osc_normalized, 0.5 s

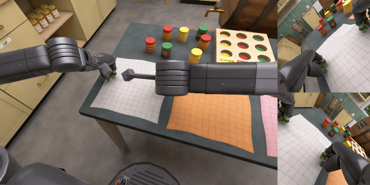R 438 69 19, 2 0 -100, 98 17 2, 9, tips 15 35 124, 22 57 127, 2 61 128, -14 66 126, -33 65 112. L 431 276 20, 2 0 -100, -99 11 -2, 8, tips 14 -39 125, 22 -60 128, 3 -63 129, -14 -67 126, -32 -65 113. Base. Head 20 48. Camera 142 29 438, 50 23 -83, 34 -94 -5

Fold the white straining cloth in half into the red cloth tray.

[0.019, -0.004, 0.059, 0.000, 0.000, 0.000, -1.00, -0.002, -0.128, -0.022, -0.022, 0.136, -0.030, 0.016, 0.116, -0.030, 0.007, 0.112, -0.024, 0.023, 0.092, -0.044, -0.007, 0.005, 0.048, 0.000, 0.000, 0.000, -1.00, 0.007, 0.139, -0.025, -0.011, -0.128, -0.029, 0.006, -0.099, -0.020, 0.017, -0.114, -0.030, 0.028, -0.090, -0.039, 0.000, 0.000, 0.000, 0.000, 0.000]
